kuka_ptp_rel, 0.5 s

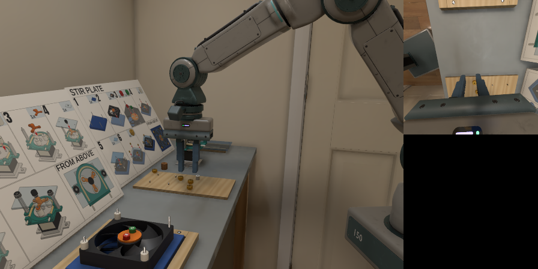R joints 1 31 -25 94 14 59 77, 563 -170 89, 0 0 -100, 95 -30 0, 24. Torso joints 405. Base. Camera 609 585 341, -10 -97 -22, -100 10 2

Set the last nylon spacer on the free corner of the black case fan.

PTP_REL {A1 10.60, A2 5.51, A3 -1.99, A4 -2.64, A5 3.82, A6 -1.45, A7 -4.00}
